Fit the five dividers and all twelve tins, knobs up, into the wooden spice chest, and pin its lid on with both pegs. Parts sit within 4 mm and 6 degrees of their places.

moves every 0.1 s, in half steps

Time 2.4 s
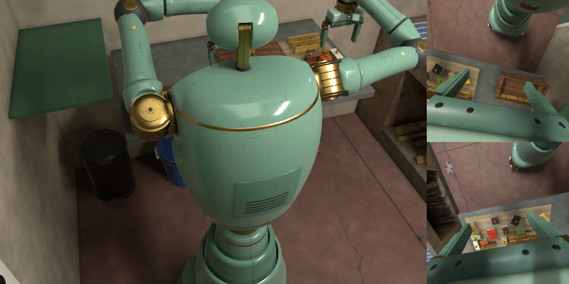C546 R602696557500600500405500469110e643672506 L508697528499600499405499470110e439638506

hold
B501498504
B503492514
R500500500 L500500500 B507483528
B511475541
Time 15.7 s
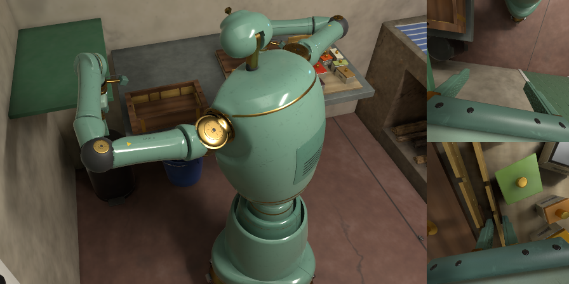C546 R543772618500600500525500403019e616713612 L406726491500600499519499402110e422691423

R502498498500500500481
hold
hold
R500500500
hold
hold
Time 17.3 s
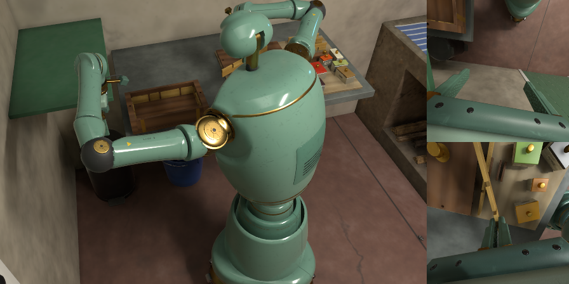C546 R522749608501600501572500431005e591702626 L407726491500600499519499402110e422691423

R412500458500420502500
R415500457500418502500
R417500453498420502500
R417500451500420502500
R417500451500418502500
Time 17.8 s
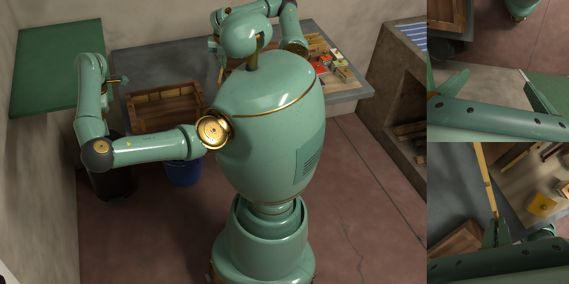C546 R500749596501600500600499496005e563699630 L406726491500600499519499402110e422691423

R417498449500418502500
R419500447500420502500
R421500447500420502500
R421500445500420502500
R421500443500418502500
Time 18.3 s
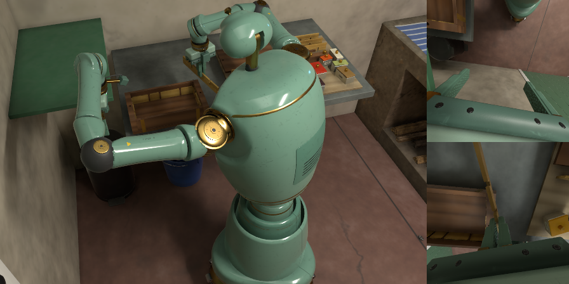C546 R479749582501600500577499563005e536703625 L406726491500600499519499402110e422691423

R424500441500418502500
R424500439498418502500
R426502439498420502500
R426504437500422502500
R428506439500436502500
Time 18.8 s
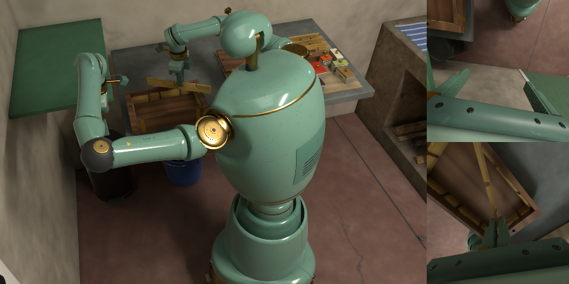C546 R459749567501600500516500599005e514710612 L406726491500600499519499402110e422691423

R433512444500452502500
R452516461500474502500
R475520480502490502500
R490514493500498502500
hold
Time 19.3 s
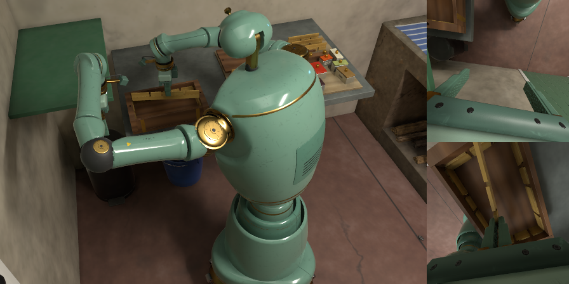C546 R449753558500600500493500600005e504715602 L406726491500600499519499402110e422691423

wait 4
R502498500
hold
hold
hold
R502506500500500498500
R504514500500498496500
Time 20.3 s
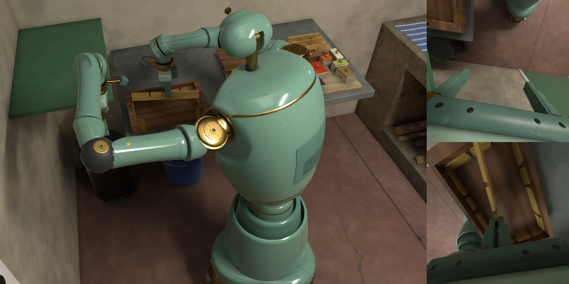C546 R449754558501600500493500600005e504715602 L406726491500600499519499402110e422691423

R502520500500494496500
R502522500500490498500
R502520502500480500500
R500514504500474500500
R500510502500474500500e500524494
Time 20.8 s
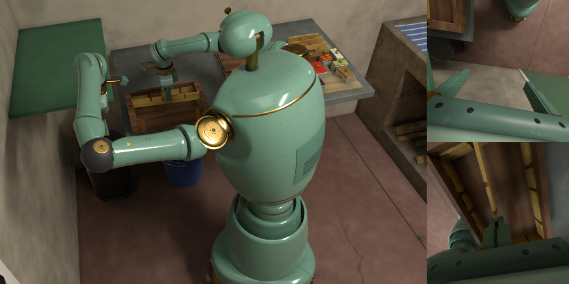C546 R449759559503600500480501598005e504720601 L406726491500600499519499402110e422691423

R500506500502480500500e498520494
R502504500502490500500
R502500500500496500500
hold
hold
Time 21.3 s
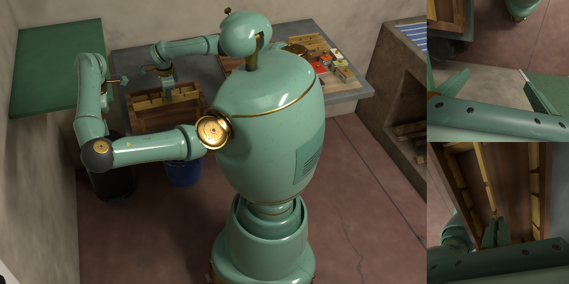C546 R449760559502600501471500596005e504723600 L406726491500600499519499402110e422691423

R500514500
R500528500
R502536500
R502536500
R502534500
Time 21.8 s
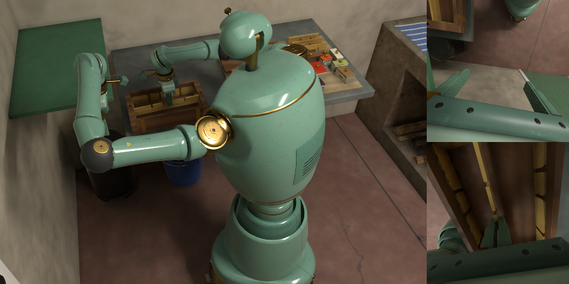C546 R449767559503600501471500596005e505728600 L406726491500600499519499402110e422691423

R502528500
R502516500
R502506500500500500514
R500502500500498500511
hold
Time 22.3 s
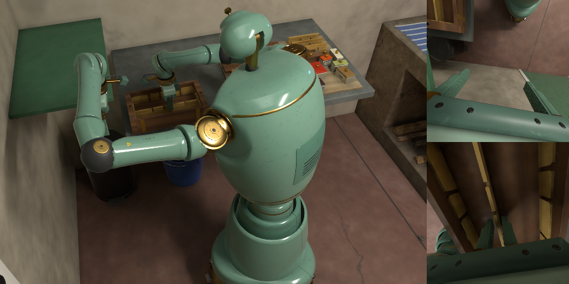C546 R449771559502600500470500596016e506732599 L406726491500600499519499402110e422691423

hold
R502494500
R502478500
R502458500
R508444504
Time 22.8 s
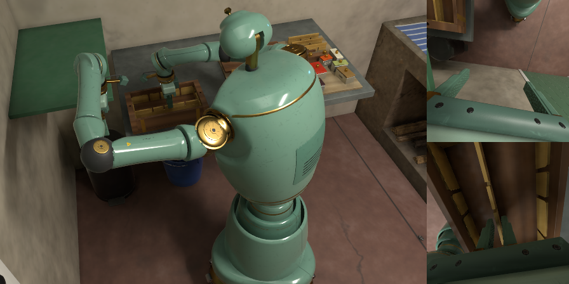C546 R449767559502600500470500595016e505728600 L406726491500600499519499402110e422691423

R519442511500504500500
R546452531500514500500
R571466549500528500503
R583480557500552500500
R583490555500570498500e578472565
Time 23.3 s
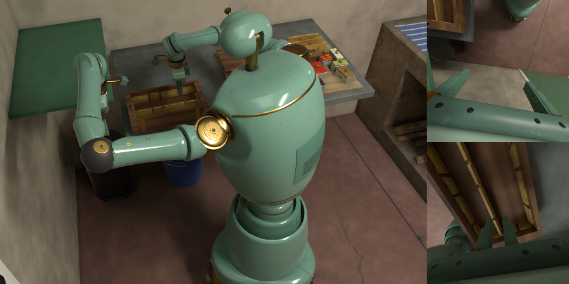C546 R462756568501600500490500600019e516717613 L406726491500600499519499402110e422691423

R579496551498580498500
R579500551498582498500
R579500553500582498500
R579500555500582498500
R577500553500582500500
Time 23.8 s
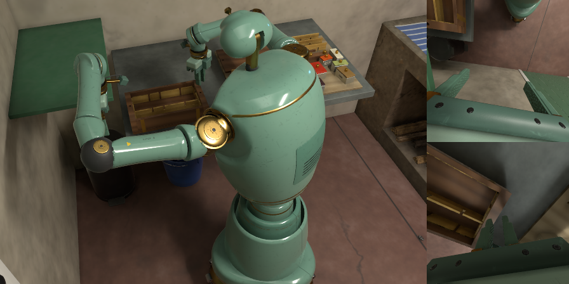C546 R482756582501600499558500581019e538711626 L406726491500600499519499402110e422691423

R577500551500582500500
R579500553500582498500
R579500553500582498500
R577500553500582498500
R577500553502582498500
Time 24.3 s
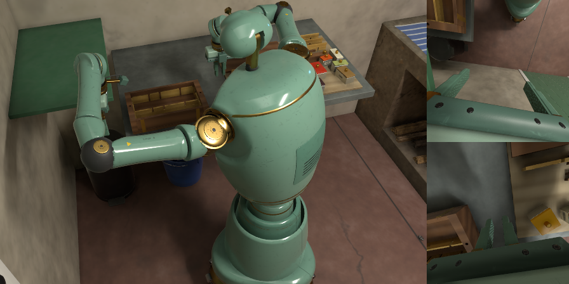C546 R501756595500600499598501522019e565706631 L406726491500600499519499402110e422691423

R577500553502582498500
R579498553500582500500
R579500553500580500500
R579500555500580498500
R577500555500582498500
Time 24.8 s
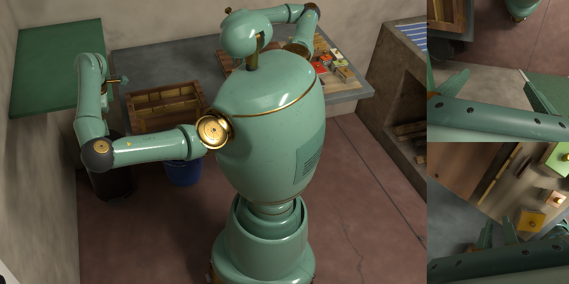C546 R521756609499600499588500452019e592706626 L406726491500600499519499402110e422691423

R579500553502584498500
R581502553502582498500
R579504553500578498500
R577508553500566498500
R573512551500550498500
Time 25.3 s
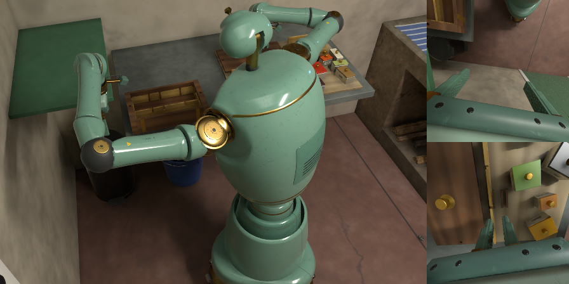C546 R541757623499600500537500407019e613710615 L406726491500600499519499402110e422691423

R552518535500526498500
R531520520
R514514507
R504504502502500498500
hold
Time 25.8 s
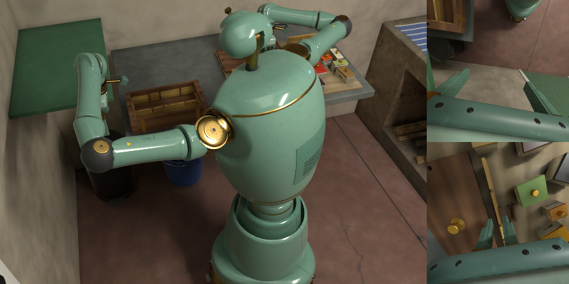C546 R548760628500600500525500403019e618711610 L406726491500600499519499402110e422691423

hold
R500512500
R500526500
R500540500
R500546500
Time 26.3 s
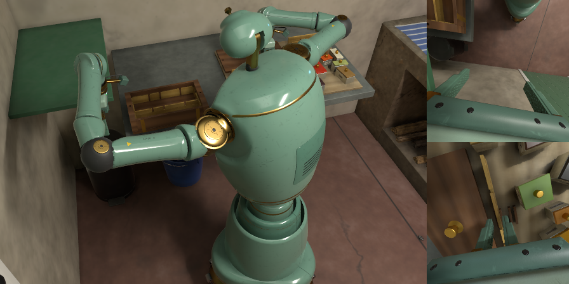C546 R548765628501600500525500403019e618711610 L406726491500600499519499402110e422691423

R500540498
R500526500
R500512500
hold
hold
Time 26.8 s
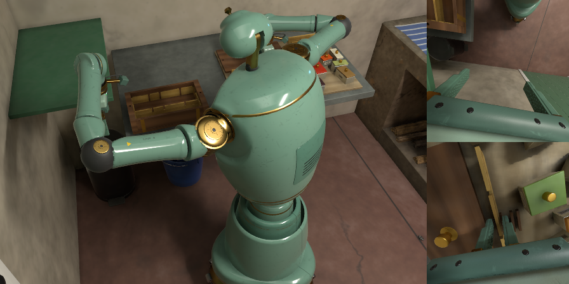C546 R548772628501600500525500403019e618711611 L406726491500600499519499402110e422691423

R502498498500500502481
hold
R500500500
hold
hold
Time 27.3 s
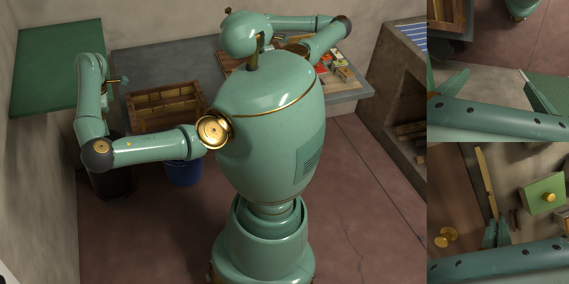C546 R548772628500600500525500403005e618711610 L406726491500600499519499402110e422691423

hold
R500480500
R500456498e502504502
R496428496e496502504
R485414491
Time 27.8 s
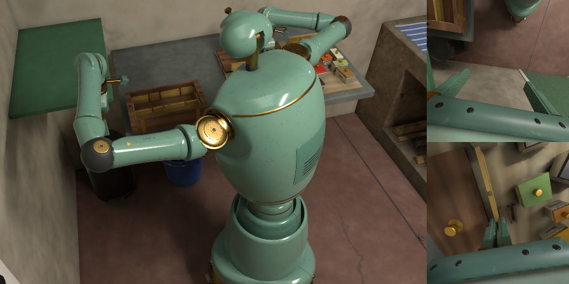C546 R547761628499600500525500403005e618712610 L406726491500600499519499402110e422691423

R459420477
R430438462500502498500
R411460450500504498500
R403478444500506500500
R401490444498506502500
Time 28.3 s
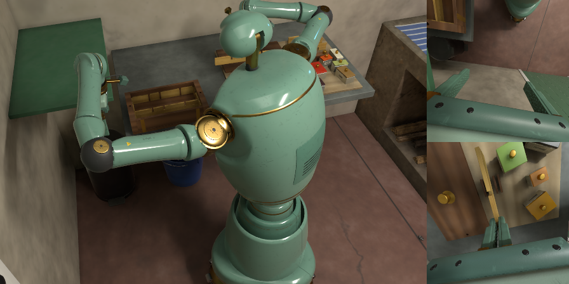C546 R528749617501600501522501402005e601707622 L406726491500600499519499402110e422691423

R401496444498506502500
R401498444500506502500
R400498442500506502500e382476525
R400498442e381474514
R399498444500504502500
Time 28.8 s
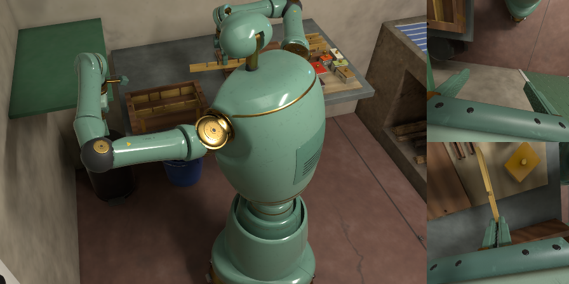C546 R502749602501600501518500402005e571701630 L406726491500600499519499402110e422691423

R401500444500506502500
R399500444500506502500
R399500444498506502500
R399498444498506502500
R401500444500506504500
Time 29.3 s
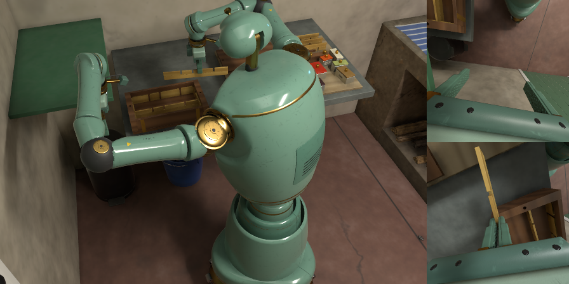C546 R476749588502600500512500401005e541697626 L406726491500600499519499402110e422691423

R401500444500506504500
R401502444500506502500
R401502446500506502500e407504442
R409506450e419510443
R425510457500502502500e435514448
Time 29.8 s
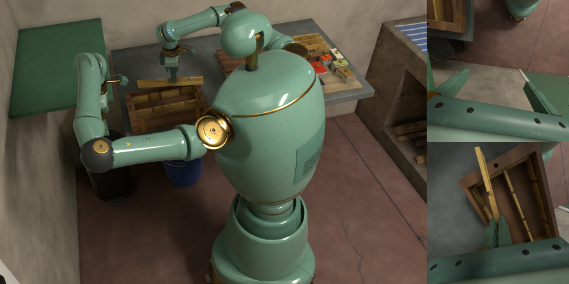C546 R452750574501600500508500400005e516696612 L406726491500600499519499402110e422691423

R450516471e456518463
R473518486
R488514495
hold
hold
hold
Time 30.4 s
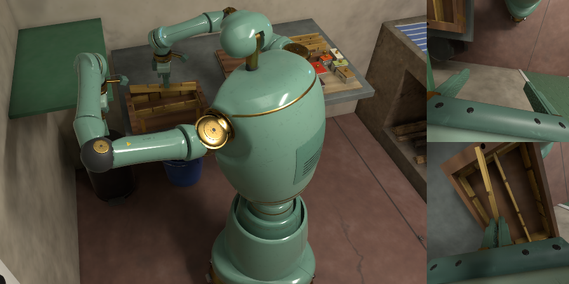C546 R446753571501600500507500400005e509700606 L406726491500600499519499402110e422691423

R502508502
R502516502
R502522502500496502500
R502522502500490502500
R502520502500480500500
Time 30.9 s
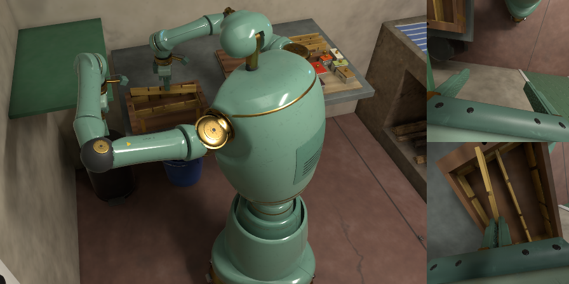C546 R446757571500600500510500401005e510703607 L406726491500600499519499402110e422691423

R500516504500474500500
R500510504500474500500
R500506502500480500500
hold
R500500500500496500500
